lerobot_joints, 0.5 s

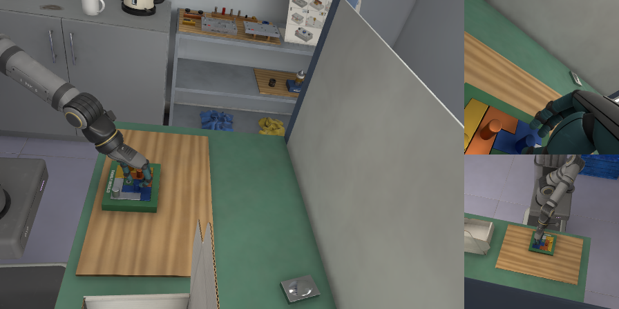R joints -106 37 -112 132 44 29 -6, 440 8 70, 6 3 -100, 91 -42 5, 21, tips 12 21 104, 21 54 106, 5 55 106. Torso joints 424. Camera 471 -629 739, 22 73 -65, 97 -14 18
{"j1.pos": -105.6, "j2.pos": 37.0, "j3.pos": -111.7, "j4.pos": 132.1, "j5.pos": 44.3, "j6.pos": 28.9, "j7.pos": -6.1, "grip.pos": 27, "thumb_x.pos": 12.3, "thumb_y.pos": 20.6, "thumb_z.pos": 104.4, "index_x.pos": 21.0, "index_y.pos": 54.1, "index_z.pos": 106.0, "middle_x.pos": 5.1, "middle_y.pos": 55.1, "middle_z.pos": 105.7, "t1.pos": 424.2}

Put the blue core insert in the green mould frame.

{"j1.pos": -103.8, "j2.pos": 41.3, "j3.pos": -119.6, "j4.pos": 119.3, "j5.pos": 37.1, "j6.pos": 48.1, "j7.pos": -2.9, "grip.pos": 69, "thumb_x.pos": 12.3, "thumb_y.pos": 4.9, "thumb_z.pos": 104.4, "index_x.pos": 19.9, "index_y.pos": 73.2, "index_z.pos": 105.6, "middle_x.pos": 5.1, "middle_y.pos": 73.3, "middle_z.pos": 105.3, "t1.pos": 424.2}
